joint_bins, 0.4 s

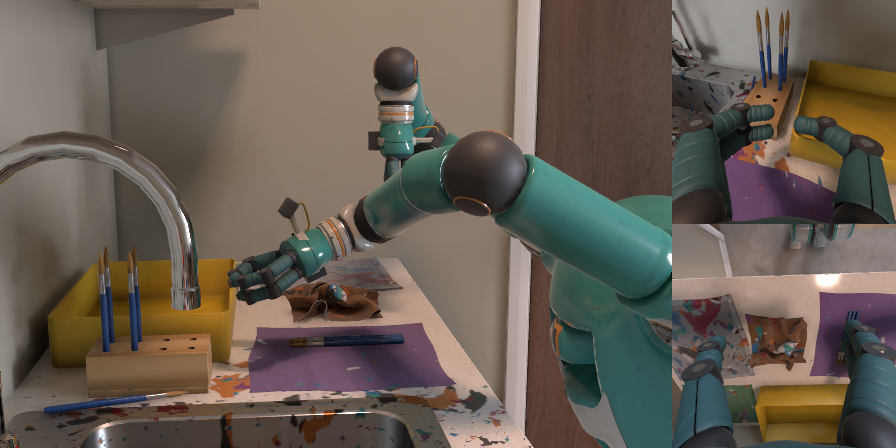R joints 142 80 -62 110 128 -115 -17, 386 -209 176, -1 0 -100, 0 100 0, 126, tips 0 -75 146, 12 74 147, -12 74 147. L joints 151 43 -106 103 -130 84 21, 662 38 115, 91 21 -36, 22 -98 0, 19, tips 0 19 129, 12 -17 130, -12 -18 130. Torso joints 331. Base. Camera 637 1159 412, -11 -98 -18, -99 11 -1

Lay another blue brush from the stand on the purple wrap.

128 128 128 128 128 128 128 255 128 128 128 128 128 128 128 128 128 120 118 109 108 92 127 142 38 128 128 128 128 128 128 128 128 128 128 128 128 128
